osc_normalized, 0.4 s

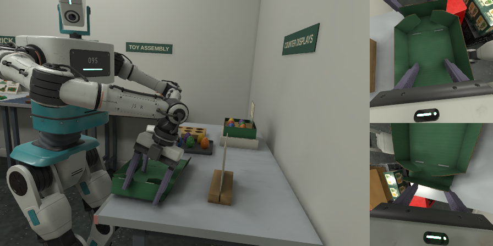R 482 -186 820, -29 -16 -94, 94 13 -32, 88. L 423 11 798, 9 -50 -86, -98 -18 0, 86. Base. Camera 847 -767 1200, -37 90 -24, 92 39 5

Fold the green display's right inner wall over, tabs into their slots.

[-0.055, 0.125, 0.152, 0.029, 0.069, -0.209, -0.56, -0.001, 0.003, 0.000, 0.000, 0.000, 0.000, -0.34, 0.000, 0.000, 0.000]
